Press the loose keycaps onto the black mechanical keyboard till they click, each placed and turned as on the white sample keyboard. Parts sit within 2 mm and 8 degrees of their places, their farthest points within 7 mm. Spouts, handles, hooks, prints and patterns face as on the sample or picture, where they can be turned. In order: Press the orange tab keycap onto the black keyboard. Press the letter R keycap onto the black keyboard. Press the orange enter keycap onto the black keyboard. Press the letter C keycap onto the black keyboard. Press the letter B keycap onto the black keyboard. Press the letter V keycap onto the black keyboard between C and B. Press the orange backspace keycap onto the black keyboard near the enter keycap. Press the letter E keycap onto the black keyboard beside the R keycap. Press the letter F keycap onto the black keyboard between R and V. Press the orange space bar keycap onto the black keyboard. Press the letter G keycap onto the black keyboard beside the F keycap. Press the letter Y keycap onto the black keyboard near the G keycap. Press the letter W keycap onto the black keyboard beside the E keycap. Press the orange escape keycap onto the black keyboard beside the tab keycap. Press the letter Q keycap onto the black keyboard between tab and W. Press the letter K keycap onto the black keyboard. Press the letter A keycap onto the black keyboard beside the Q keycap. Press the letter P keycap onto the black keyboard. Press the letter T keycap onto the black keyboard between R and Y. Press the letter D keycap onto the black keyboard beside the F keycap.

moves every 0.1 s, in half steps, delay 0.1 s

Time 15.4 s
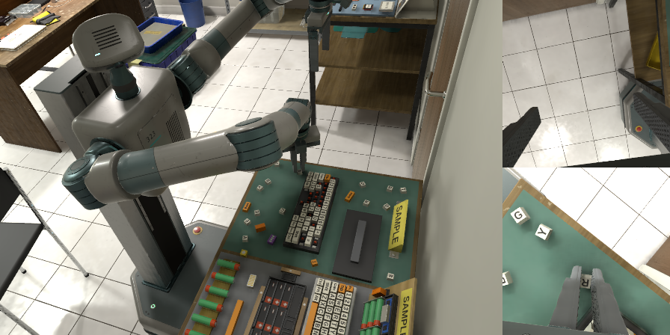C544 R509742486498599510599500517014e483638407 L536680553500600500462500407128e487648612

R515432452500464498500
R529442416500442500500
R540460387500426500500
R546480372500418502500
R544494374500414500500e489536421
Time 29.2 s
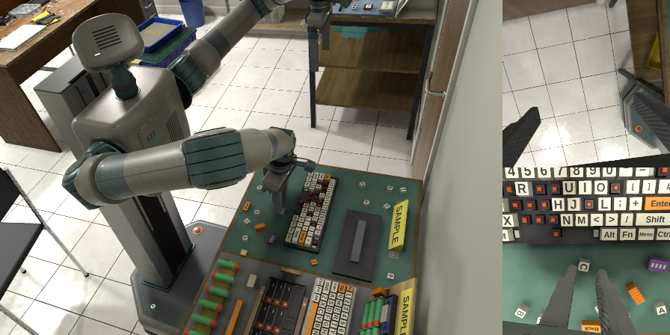C544 R491737444493600504450500413026e468619378 L536680553500600500462500407128e487648612

hold
hold
hold
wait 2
R498506500
R498512500
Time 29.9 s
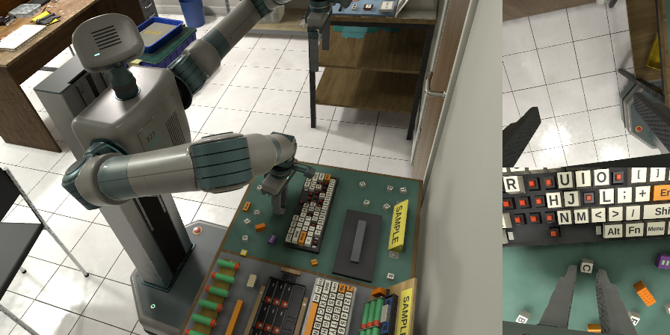C544 R491740445491599506447500415026e470622378 L536680553500600500462500407128e487648612

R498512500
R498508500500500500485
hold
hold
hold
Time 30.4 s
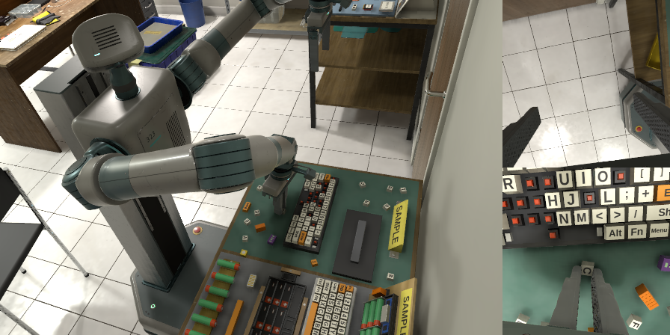C544 R491742445491599506447500415015e471623379 L536680553500600500462500407128e487648612

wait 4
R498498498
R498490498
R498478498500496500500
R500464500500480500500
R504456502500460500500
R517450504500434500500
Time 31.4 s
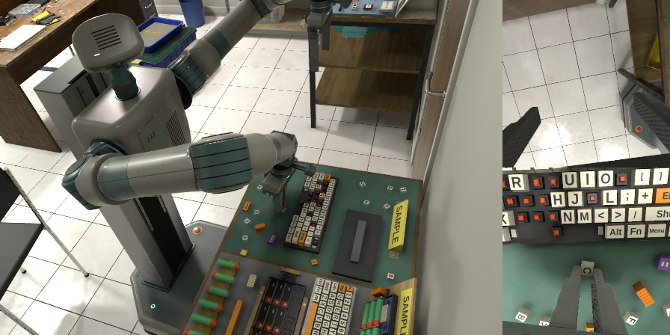C544 R491739445491599505452500412015e470622378 L536680553500600500462500407128e487648612

R531448511500416500500
R550456516500404500500
R565468523500400500500
R571484526500400500500
R571494526502400498500e533542547
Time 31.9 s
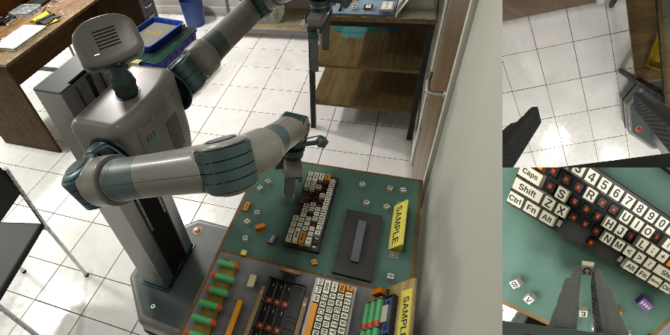C544 R500730448489599499512500401015e472625379 L536680553500600500462500407128e487648612

R565502523502400498500
R557506520502400498500
R544510515500398498500
R533514510500402498500
R521516506500414498500
